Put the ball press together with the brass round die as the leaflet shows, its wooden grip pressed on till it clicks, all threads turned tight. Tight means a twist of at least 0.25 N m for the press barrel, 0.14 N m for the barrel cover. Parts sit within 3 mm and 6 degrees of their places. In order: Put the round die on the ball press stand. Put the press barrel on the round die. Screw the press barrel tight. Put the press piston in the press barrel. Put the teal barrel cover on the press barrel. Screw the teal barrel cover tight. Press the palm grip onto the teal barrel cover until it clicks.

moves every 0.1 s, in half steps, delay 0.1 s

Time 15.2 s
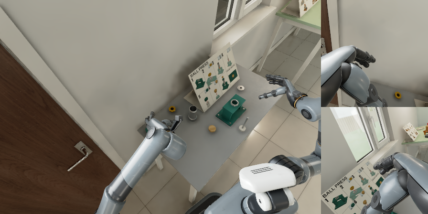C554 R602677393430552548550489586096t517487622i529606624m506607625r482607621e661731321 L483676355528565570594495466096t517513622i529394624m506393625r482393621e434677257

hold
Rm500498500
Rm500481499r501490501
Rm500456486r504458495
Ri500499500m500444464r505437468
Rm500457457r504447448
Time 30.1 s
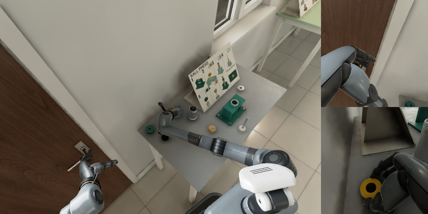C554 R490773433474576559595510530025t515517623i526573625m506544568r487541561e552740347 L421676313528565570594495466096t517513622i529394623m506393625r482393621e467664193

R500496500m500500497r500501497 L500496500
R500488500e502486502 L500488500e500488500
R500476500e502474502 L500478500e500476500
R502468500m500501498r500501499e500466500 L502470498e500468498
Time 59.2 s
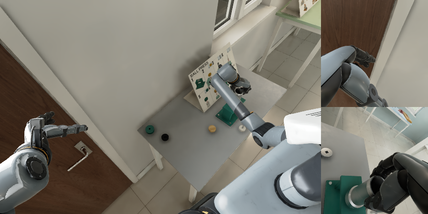C554 R588722423501600495599500514041t515517624i526574625m506576625r486543556e592693339 L421606313528565570594495466096t517513622i529394623m506393625r482393621e467594192

R502498500502452500500t500500499i500503500m500503500
R501498496503412505500t500500499i500503500m500503500
R500498490503394505500t500494499i501508500m500508500r500499503
R500498490503390505500t501493500i501508500m500508500r500499505e608508434
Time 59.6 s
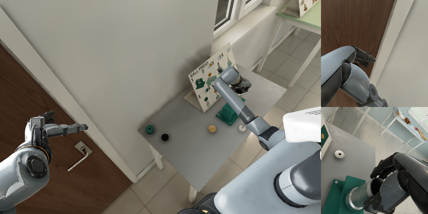C554 R588722424502600497589500546048t516513624i526577625m506579625r486543556e600696332 L420606314528566570594495466096t517513622i529394623m506393625r482393621e467594192

R499500494501388504500m500505500r500499505e611494447
R499502496499388504500t501499500m500501500r500499505
R498502498500388502500r500499505
R498502498502388502500t500502500r500499504
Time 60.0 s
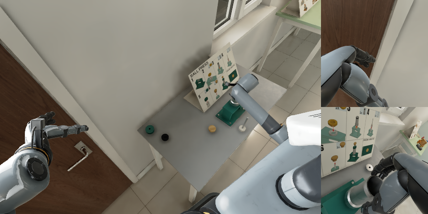C554 R589721423501600499527501596062t516506623i527584625m506585625r487542562e622695322 L421605313528565570594496466096t517513622i529394623m506393625r482393621e467594192

R498502498500388502500r500499503
R501500496500390502500
R503500496499390504500
R502502498499390504500
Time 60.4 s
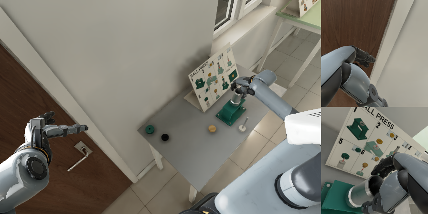C554 R588722423502600500447501585060t516508623i527585625m506585625r487540566e641684324 L421606313528565570594495466096t517513622i529394623m506393625r482393621e467594192

R502500500499390504500e512448572
R500498500498390502500
R498498500498390502500
R500498500500388502500
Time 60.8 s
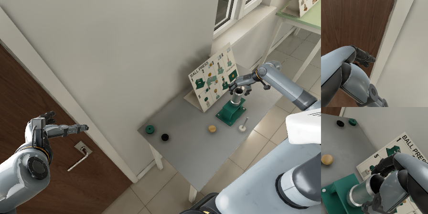C554 R589722422501600501402501520060t516508623i527585625m506585625r487540567e645672338 L421606313528565570594496466096t517513622i529394623m506393625r482393621e467594192

R502498500500388502500
R502498500498390502500
R500500500498390500500
R498500500498396500500e437458567
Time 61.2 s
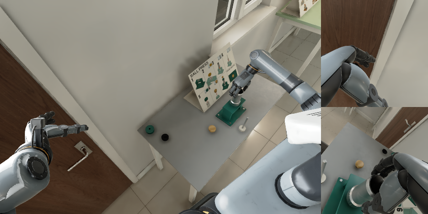C554 R589722423500600501419501442060t516508623i527585625m506585625r487540567e633666356 L421606313528565570594496466096t517513622i529394623m506393625r482393621e467594192

R500498500498434500500
hold
hold
hold
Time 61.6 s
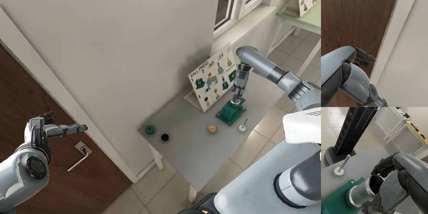C554 R588721423499600501456500410060t516508623i527585625m506585625r487540567e625660365 L420606313528566570594495466096t517513622i529394623m506393625r482393621e467594192

hold
hold
Rt500506500i499494500m500494500e504492503
Rt500512500i499489500m500489500
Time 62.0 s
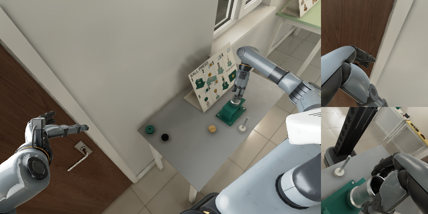C554 R589721423499600501456500410060t516508623i527585625m506585625r487540567e625660365 L421606313528565570594496466096t517513622i529394623m506393625r482393621e467594192

R500498500500504500500t500512500i499488500m500488500e508488502
R500500498500510500500t500511500i499488500m500488500e510490500
R502500498500524500500t501503499i500498499m500498499e520494492
R500500500500540500500t502516497i500493498m500492497r500500498
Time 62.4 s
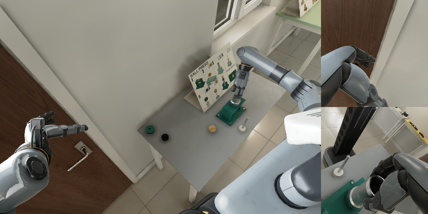C554 R589721422500600501453500412042t516516624i526575625m506576625r487540567e627658365 L421606313528565570594495466096t517513622i529394623m506393625r482393621e467594192

R500502500500568500500t504529493i499488497m500487495r500500497
R500502498500592500500t504532491i499485497m500485495
R500500498500604500500t503533491i499483497m500483495r500500497e577510432
R498500498502606500500t503532491r500500497
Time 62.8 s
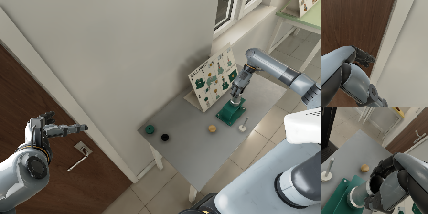C554 R588722422500600500418501443040t517518623i526575624m506576624r487540564e637658358 L421606314528565570594495466096t517513622i529394623m506393625r482393621e467594192

R498500498502606500500i499483496
R500502500500604500500r500500497
R500502500500600500500e548494436
R500502500502594500500e533508441
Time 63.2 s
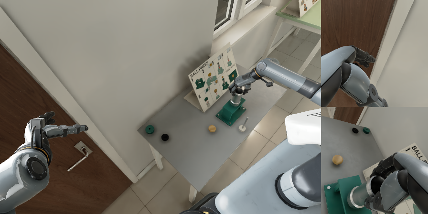C554 R588722422501600500402501518040t515518623i526574625m506576624r487540561e652658343 L421606313528565570594495466096t517513622i529394623m506393625r482393621e467594192

R498502500502590500500t505532491r500501498
R498500500502590500500e496552450
R498500502500594498500
R498500502500600498500r500501498
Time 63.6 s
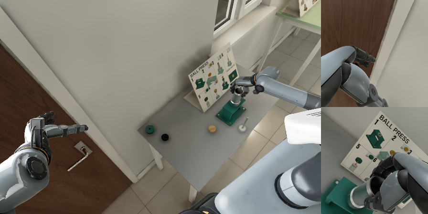C554 R587722422500600500435500576040t515518623i526574625m506576624r487541558e656663332 L421606313528566570594495466096t517513622i529394623m506393625r482393621e467594192

R498500502500604498500
R498500502500606498500
R500498502501606496500
R500498502501606496500
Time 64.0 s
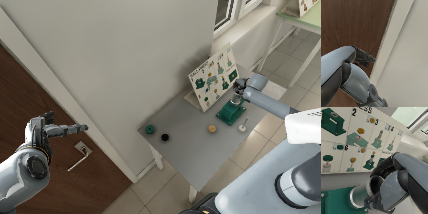C554 R587722423499600499506501600040t516518623i526574625m506576625r486542556e643681327 L421606313528566570594495466096t517513622i529394623m506393625r482393621e467594192

R500498502500606498500
R500498502500606498500e393530545
R500498502498598498500
R500496500498578498500
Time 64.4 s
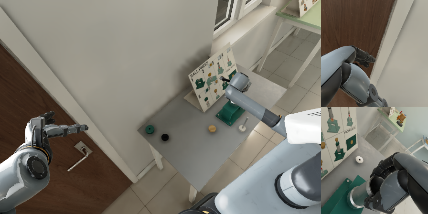C554 R588722423499600500575501566040t516518623i526574624m506575625r486542556e622691334 L421606313528566570594496466096t517513622i529394623m506393625r482393621e467594192

R500496502498564498500
R499494504500558498500e390510510
R500494500500540498500e393512494
R498496500498516498500
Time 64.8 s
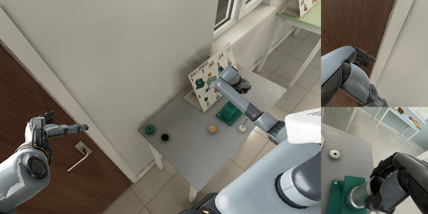C554 R588722424499600500598501520040t515518623i526573624m506575625r486542556e602693339 L421606313528566570594496466096t517513622i529394623m506393625r482393621e467594192

R496496499
hold
Rt505529492i499486497m500485495r500501500
R498496500t502514498i500494499m500493498
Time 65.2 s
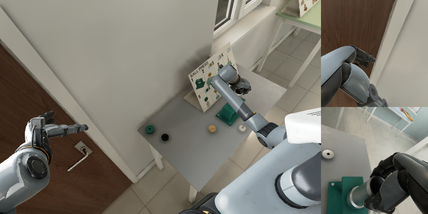C554 R588722423499600499599501513040t515518624i526573624m506575625r486542556e596693338 L421606313528566570594496466096t517513622i529394623m506393625r482393621e467594192

R498498500500498498500t499500500i500501500m500501500r500499500
R498498500500496500500t500499500r500499500
R498498500500494500500t500498500i500501500m500501500
R500498500500464500500t500498500i500501500m500501500
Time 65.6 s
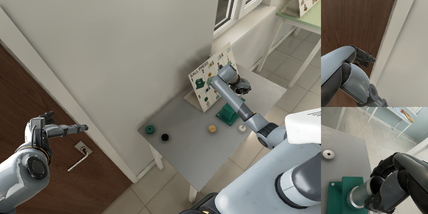C554 R588722423500600500599500514044t515516624i526576625m506578625r487542556e596693338 L421606313528565570594495466096t517513622i529394623m506393625r482393621e467593192

R500498498500422500500t500496500i500503500m500503500
R501500494502396500500t501492500i501509500m500509500r500499504
R504500493502390502500i501508500r500499507e610502441
R503500495500390502500t501496500m500504500r500499508e612486452
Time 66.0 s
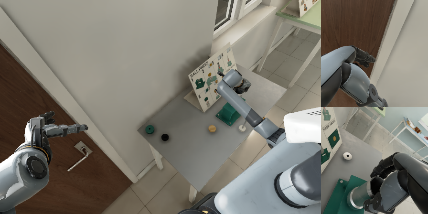C554 R588722424500600500581500559051t515512624i527579625m506582625r487542557e609696330 L421606313528565570594495466096t517513622i529394623m506393625r482393621e467594192

R503500496500390502500m500499500
R500502498500392502500r500500504
R500502500500392502500
R502500500502390502500
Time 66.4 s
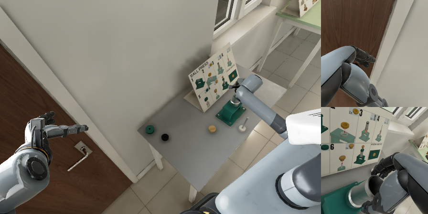C554 R588722423500600499511501599060t516508624i527585625m506585625r487541565e631691322 L421606313528565570594495466096t517513622i529394623m506393625r482393621e467594192

R502500498499390504500
R504500499499390504500
R506500501500392502500
R504500501500392502500e510446569
